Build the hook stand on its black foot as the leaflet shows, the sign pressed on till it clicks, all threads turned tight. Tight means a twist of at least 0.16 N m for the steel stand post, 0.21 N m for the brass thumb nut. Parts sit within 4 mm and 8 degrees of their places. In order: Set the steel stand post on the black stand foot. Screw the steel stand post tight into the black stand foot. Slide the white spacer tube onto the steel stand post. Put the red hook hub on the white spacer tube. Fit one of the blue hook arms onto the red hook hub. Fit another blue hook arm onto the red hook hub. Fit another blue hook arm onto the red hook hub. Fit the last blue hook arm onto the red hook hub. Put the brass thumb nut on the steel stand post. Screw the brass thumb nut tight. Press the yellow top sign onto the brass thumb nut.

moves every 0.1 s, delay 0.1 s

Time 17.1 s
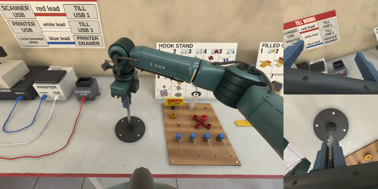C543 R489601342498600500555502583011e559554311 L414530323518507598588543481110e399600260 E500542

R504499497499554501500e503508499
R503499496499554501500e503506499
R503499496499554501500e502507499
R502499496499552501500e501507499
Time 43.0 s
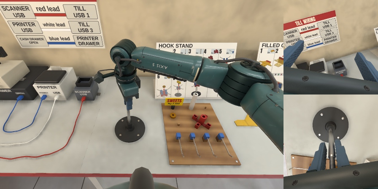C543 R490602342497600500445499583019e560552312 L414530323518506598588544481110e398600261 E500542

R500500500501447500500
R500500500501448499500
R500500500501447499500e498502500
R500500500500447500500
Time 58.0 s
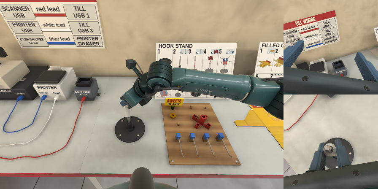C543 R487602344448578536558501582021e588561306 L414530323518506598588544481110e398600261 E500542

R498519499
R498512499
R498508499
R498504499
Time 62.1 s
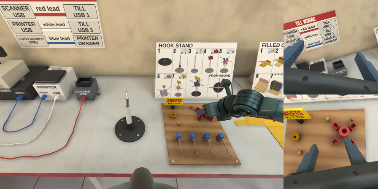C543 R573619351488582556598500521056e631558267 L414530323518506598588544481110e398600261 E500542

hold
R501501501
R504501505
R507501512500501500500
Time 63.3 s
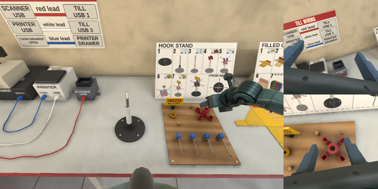C543 R580620362490581557599501516056e629559270 L414530323518506598588543481110e398600261 E500542

R500501500500500500484
R500507500
R499514500
R499519499
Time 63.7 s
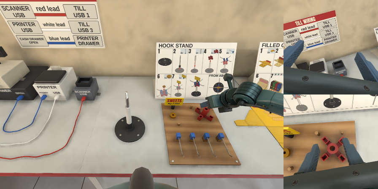C543 R580621362490581557599501516041e628560271 L414530323518506598588544481110e398600261 E500542

R500520499
R500517500
R500512500
R500506500
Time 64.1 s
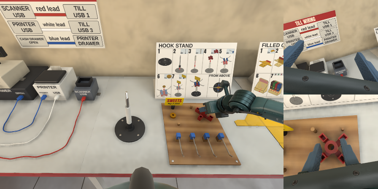C543 R580629362490581557599501516040e627563271 L414530323518506598588544481110e398600261 E500542

hold
hold
R500500500500500500460
hold
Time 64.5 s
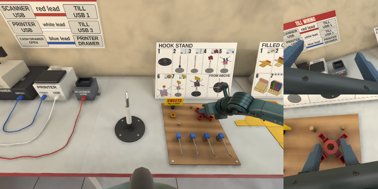C543 R580630362490581557599501516036e627563271 L414530323518506598588544481110e398600261 E500542

hold
hold
hold
hold
R500490500
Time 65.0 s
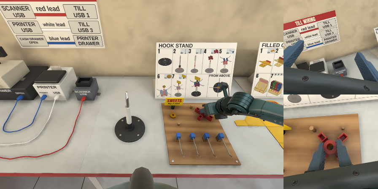C543 R580630362490581557599501516024e627563271 L414530323518506598588543481110e398600261 E500542

R499480500e503489500
R494468498500498500500
R486461496500496501500
R474463493500492501500
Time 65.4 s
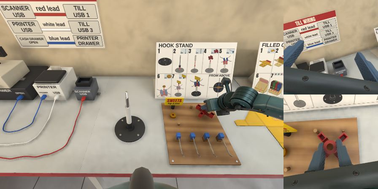C543 R578620361488581557598501518024e629558271 L414530323518506598588544481110e398600261 E500542

R463467491500488500500
R458469490500486500500
R457469489500486500500
R457470489500486500500
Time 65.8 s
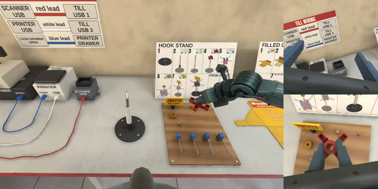C543 R562605357478581555594501535024e627555274 L414530323518506598588543481110e398600261 E500542

R458470489500487500500e489490518
R457469489499487501500e487488520
R458470488499486500500
R457471488500486500500
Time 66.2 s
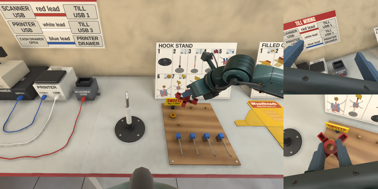C543 R544592352468581549585502553024e622552282 L414530323518506598588543481110e398600261 E500542

R456472488500486501500
R456473488500487501500
R455475488500487500500
R454477488500487500500e474488524
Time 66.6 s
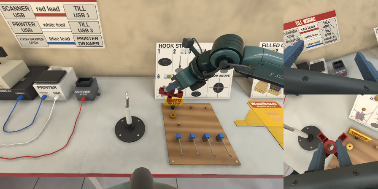C543 R527582347459581542574502568024e616549290 L414530323518506598588543481110e398600261 E500542

R453480487500487500500e472489524
R455486487500488500500e470493521
R457491488500489501500e472495518
R467497491500492501500
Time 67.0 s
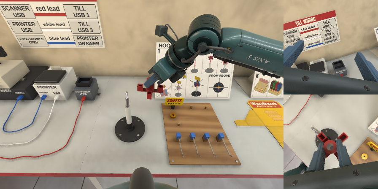C543 R505573341452581532558502582024e600544302 L414530323518506598588544481110e398600261 E500542

R478500494500495501500
R489501497
hold
hold
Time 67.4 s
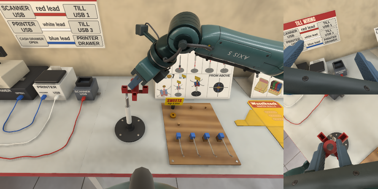C543 R496572339449581529552502585024e596544304 L414530323518506598588544481110e398600261 E500542

hold
R493500504500500499500
R485501509
R482503511501500499500
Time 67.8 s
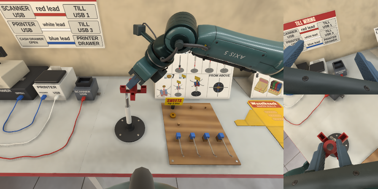C543 R493572340449581529552502585024e592543306 L414530323518506598588544481110e398600261 E500542

R484505510
R490508506
R496512502
R499515500
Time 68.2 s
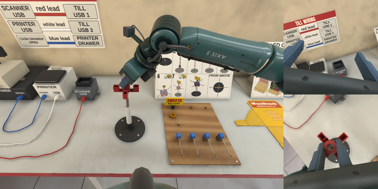C543 R489576343450581530552501585024e588545308 L414530323518506598588543481110e398600261 E500542

R500517500
R500518500
R500518500
R500522499
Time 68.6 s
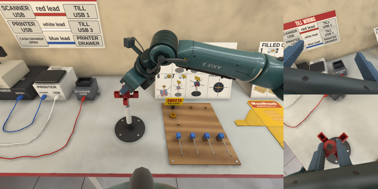C543 R489584343450581530552501585024e588549307 L414530323518506598588543481110e398600261 E500542

R500525499
R499522500
R500517499
R500511499
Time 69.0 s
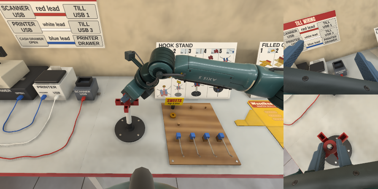C543 R489592343450581530553501585024e588553307 L414530323518506598588543481110e398600261 E500542

R499508499
hold
hold
R500502499499500500514
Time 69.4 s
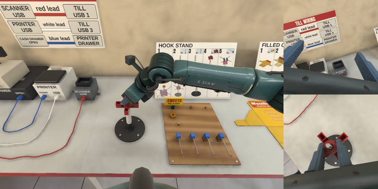C543 R489595343450581530553501585024e589555307 L414530323518506598588544481110e398600261 E500542

hold
hold
R500499501
hold
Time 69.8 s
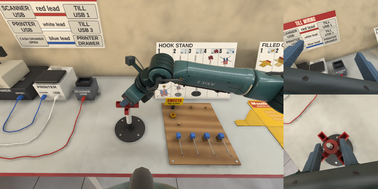C543 R489595343450581530553502585038e589555307 L414530323518506598588543481110e398600261 E500542

hold
R500500500
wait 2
R506494496500500500497
R515489492500501500497
R528490489500507500500e524492490
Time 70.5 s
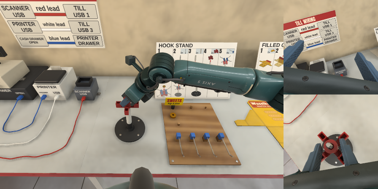C543 R490593342450581530553501585035e592554305 L414530323518506598588543481110e398600261 E500542

R538496487500515500500e529492486
R544509487499524499500
R546522489498530499500
R546529491498531499500
